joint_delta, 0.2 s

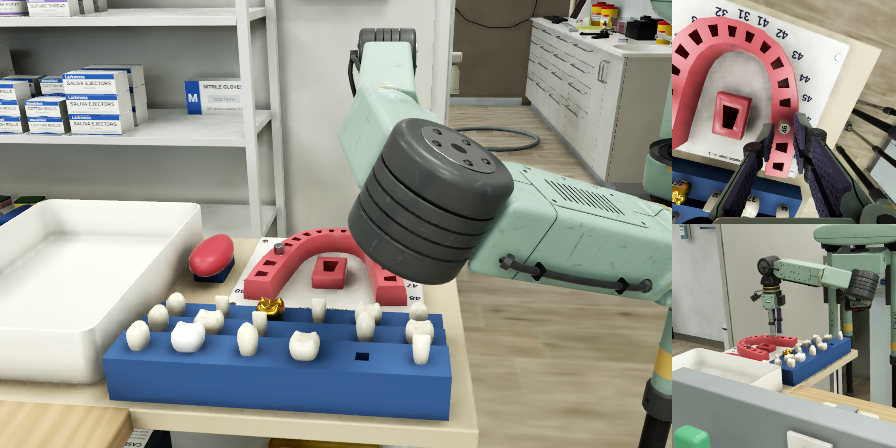R joints -23 107 70 122 65 97 -15, 499 -253 58, 0 0 -100, -100 -2 0, 24. Torso joints 618. Base. Camera 684 502 402, -14 -91 -38, -99 16 -1

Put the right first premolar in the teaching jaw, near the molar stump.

R473521479500472503436500 B500500500
